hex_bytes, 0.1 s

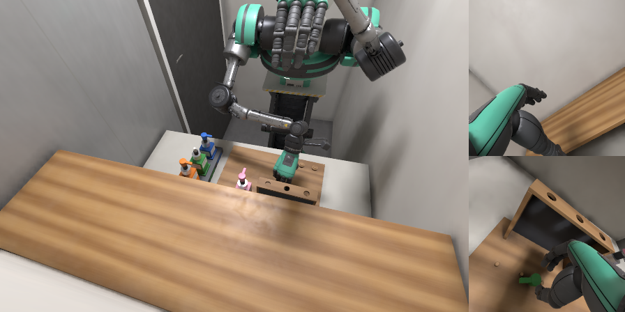R 146 789 478, 0 100 1, -46 0 -89, 33, tips 15 23 124, 24 71 126, 7 70 125, -10 40 66, -22 39 60. L 71 230 394, -14 87 -48, 24 50 83, 96, tips 15 12 123, 21 -106 124, 4 -106 125, -13 -107 122, -28 -104 102. Base. Camera 855, -6 78 62, 100 8 0

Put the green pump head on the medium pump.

8027F9813800800800A7B800800800800800800800800800800800800800800800800800800800800800000800800800800800800800800800800800800800800800800800800
